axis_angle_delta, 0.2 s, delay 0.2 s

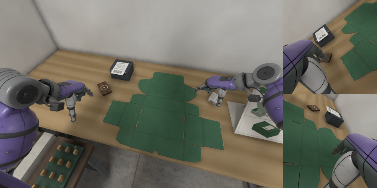R 572 -174 121, 4 9 -99, 44 89 10, 70, tips 15 -11 123, 15 104 124, 6 44 75, -10 40 66. L 362 295 183, 0 -1 -100, -100 4 0, 70, tips 15 11 123, 15 -104 124, 6 -44 75, -10 -40 66. Base. Camera 143 19 573, 63 16 -76, 24 -97 0

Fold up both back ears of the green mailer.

right position: 0.0 0.0 -1.6; gripper: 4.4; thumb: 0.0 1.8 -0.4; index: 0.0 -1.9 -0.7; middle: 0.0 0.0 0.0; ring: 0.0 0.0 0.0
left position: 6.2 -3.4 -2.0; rotation: -0.05 -0.10 -0.99 16.5; gripper: 4.4; thumb: 0.0 -1.8 -0.4; index: 0.0 1.9 -0.7; middle: 0.0 0.0 0.0; ring: 0.0 0.1 0.0
base: 0.0 0.0 0.0
